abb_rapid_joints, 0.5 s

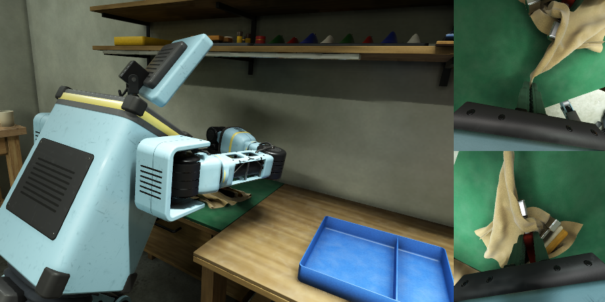R joints 118 20 -84 94 90 -93 -65, 499 -38 54, -6 6 -100, 65 76 0, 17. L joints 118 31 -86 134 77 -90 71, 374 72 55, 17 -11 -98, -52 -85 0, 3. Torso joints 327. Base. Camera -428 -712 513, 81 53 -27, 56 -83 5
T_ROB_R: MoveAbsJ [117.6,19.8,-83.7,94.5,90.1,-92.8,-64.6], vmax, fine, tool0;
T_ROB_R: g_MoveTo 17.1;
T_ROB_L: MoveAbsJ [117.7,31.3,-85.7,134.2,77.3,-90.3,70.8], vmax, fine, tool0;
T_ROB_L: g_MoveTo 3.0;
Set_torso [327.4];
Set_base [0.0,0.0,0.0];

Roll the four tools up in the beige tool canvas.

T_ROB_R: MoveAbsJ [117.6,19.8,-83.6,94.6,90.2,-92.8,-64.6], vmax, fine, tool0;
T_ROB_R: g_MoveTo 8.6;
T_ROB_L: MoveAbsJ [117.7,31.9,-85.6,135.4,77.3,-90.5,71.4], vmax, fine, tool0;
T_ROB_L: g_MoveTo 4.4;
Set_base [0.2,0.1,0.0];
